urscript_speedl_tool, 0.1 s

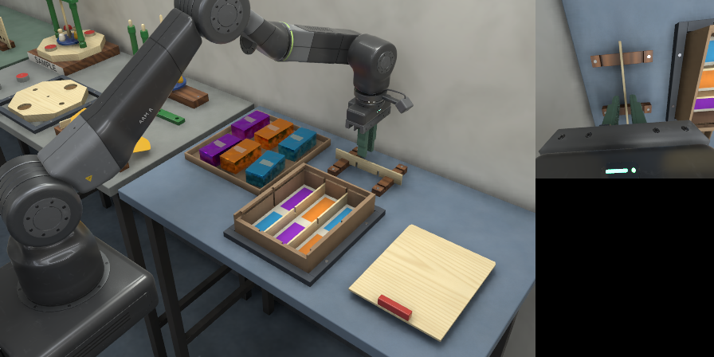R 196 702 1057, -1 100 0, -65 0 -76, 18. Base. Camera 768, -2 59 80, 100 4 0

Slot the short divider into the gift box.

speedl(in_tool([0.005, 0.000, 0.069, 0.00, 0.00, 0.00]), a=5)
rq_move(213)
set_base([0.000, 0.000, 0.00])
